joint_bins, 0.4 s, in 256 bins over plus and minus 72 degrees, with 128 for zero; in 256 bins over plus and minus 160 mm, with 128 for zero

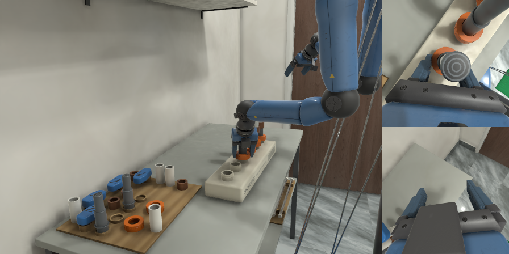R joints 24 -3 131 0 -83 0, 489 -398 370, 65 -29 -71, -40 -91 0, 94. L joints 2 -15 100 21 -67 129, 404 152 103, 32 -32 -89, -69 -72 1, 59. Torso joints 824. Base. Camera -314 1080 542, 71 -65 -27, -68 -73 -5

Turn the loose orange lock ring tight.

128 128 128 128 128 128 255 136 150 107 137 90 47 149 128 128 128 128
